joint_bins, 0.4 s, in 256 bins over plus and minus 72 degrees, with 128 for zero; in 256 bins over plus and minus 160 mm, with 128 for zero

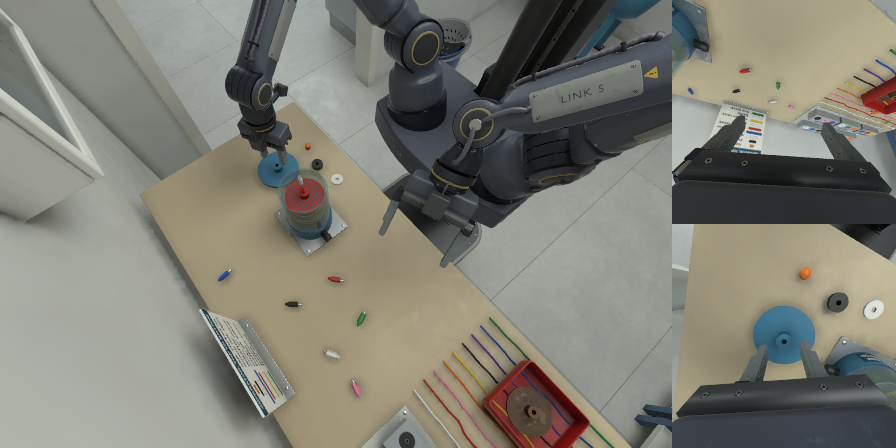R joints 17 32 17 102 -37 53 -7, 462 -253 70, 0 0 -100, -48 88 0, 46. L joints -38 5 -5 131 -70 50 98, 402 165 206, 60 23 -77, -36 93 -1, 110. Torso joints 516. Base. Camera 619 238 746, -22 -33 -92, -79 62 -3

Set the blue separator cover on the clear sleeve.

128 135 124 130 123 119 132 106 128 128 128 128 128 128 128 254 128 128 128 128
